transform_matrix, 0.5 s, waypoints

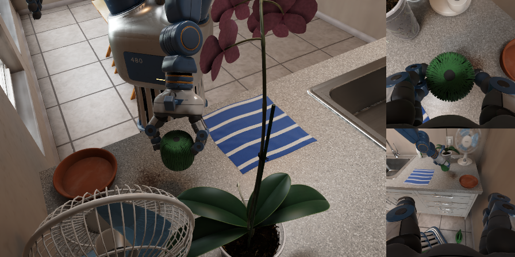R 369 -119 1199, 56 70 -44, 75 -65 -9, 115, tips 0 -72 116, 15 70 117, -15 70 117. L 621 281 1018, 59 10 -80, 17 -99 0, 63, tips 0 44 116, 15 -42 117, -15 -42 117. Camera 1030 465 1505, -67 -24 -71, -29 96 -5
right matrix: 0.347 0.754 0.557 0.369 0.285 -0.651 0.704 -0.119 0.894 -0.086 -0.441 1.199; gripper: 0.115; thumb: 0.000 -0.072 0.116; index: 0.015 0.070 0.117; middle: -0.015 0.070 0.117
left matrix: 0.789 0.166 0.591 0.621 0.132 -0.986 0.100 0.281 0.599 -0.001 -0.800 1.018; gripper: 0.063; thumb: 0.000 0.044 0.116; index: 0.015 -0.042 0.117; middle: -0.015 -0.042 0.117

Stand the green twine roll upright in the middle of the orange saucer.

right matrix: 0.347 0.754 0.557 0.369 0.285 -0.651 0.704 -0.119 0.894 -0.085 -0.441 1.199
left matrix: 0.791 -0.155 0.591 0.674 -0.125 -0.988 -0.092 0.113 0.598 -0.001 -0.801 1.027; gripper: 0.049; thumb: 0.000 0.027 0.112; index: 0.015 -0.028 0.114; middle: -0.015 -0.028 0.114
